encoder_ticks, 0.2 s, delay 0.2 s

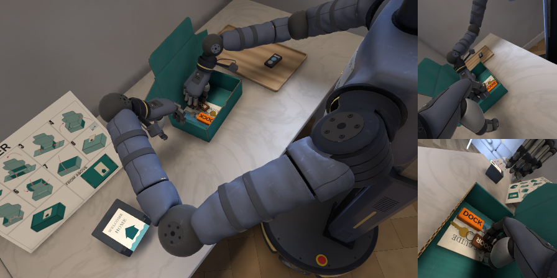R joints 50 19 -59 79 68 -62 -39, 561 10 34, 9 0 -100, 16 99 2, 25, tips 15 27 124, 21 67 125, 4 67 125, -13 65 121, -27 63 109. L joints 60 48 -52 89 104 -88 -65, 511 214 169, 0 -1 -100, 17 99 -1, 54, tips 15 -12 125, 21 -81 125, 4 -81 126, -12 -81 121, -28 -84 110. Torso joints 686. Base. Camera 115 508 811, 36 -40 -84, -86 -50 -13
2617,2260,1378,2946,2824,1344,1609,25,15,27,124,21,67,125,4,67,125,-13,65,121,-27,63,109,2727,2595,1454,3060,3229,1050,1314,54,15,-12,125,21,-81,125,4,-81,126,-12,-81,121,-28,-84,110,686,0,0,2048

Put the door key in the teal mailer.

2616,2259,1378,2943,2824,1346,1606,26,15,25,124,21,69,125,4,69,126,-13,67,121,-27,65,109,2726,2595,1454,3060,3229,1050,1314,53,15,-13,125,21,-80,125,4,-81,126,-12,-81,121,-28,-83,110,686,0,0,2048
